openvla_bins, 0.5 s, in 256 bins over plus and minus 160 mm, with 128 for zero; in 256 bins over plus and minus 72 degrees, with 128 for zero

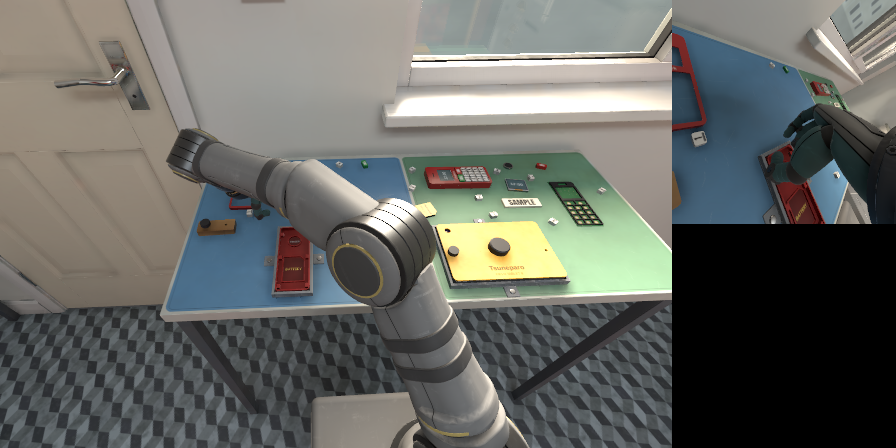R -118 -23 659, 1 67 74, 84 -41 36, 15, tips 14 20 90, 14 59 92, 6 36 62. Base. Head -3 48. Camera 1327, 0 -67 -74

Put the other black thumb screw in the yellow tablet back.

41 131 130 128 93 89 46 128 128 128 128 128 128 128 128 128 128 128 128 128 128
